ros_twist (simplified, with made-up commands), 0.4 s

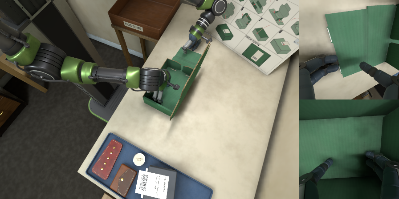R 490 14 20, 10 -2 -100, 0 -100 2, 80, tips 0 -49 145, 12 48 146, -12 49 146. L 497 300 11, -13 -31 -94, -26 -90 34, 46, tips 0 31 129, 12 -33 130, -12 -30 131. Base. Camera 628 -262 706, -25 28 -93, 87 48 -9

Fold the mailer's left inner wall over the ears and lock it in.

right_twist: {linear: {x: -0.001, y: 0.000, z: 0.001}, angular: {x: 0.00, y: 0.00, z: 0.00}}
right_gripper: {position: 0.078}
right_thumb: {thumb_x: 0.000, thumb_y: 0.000, thumb_z: 0.000}
right_index: {index_x: 0.000, index_y: 0.000, index_z: 0.000}
right_middle: {middle_x: 0.000, middle_y: -0.003, middle_z: 0.000}
left_twist: {linear: {x: -0.001, y: -0.005, z: 0.007}, angular: {x: -0.02, y: -0.77, z: 0.00}}
left_gripper: {position: 0.044}
left_thumb: {thumb_x: 0.000, thumb_y: 0.000, thumb_z: 0.000}
left_index: {index_x: 0.000, index_y: 0.006, index_z: 0.000}
left_middle: {middle_x: 0.000, middle_y: 0.000, middle_z: 0.000}
cmd_vel: {linear: {x: 0.000, y: 0.000}, angular: {z: 0.002}}
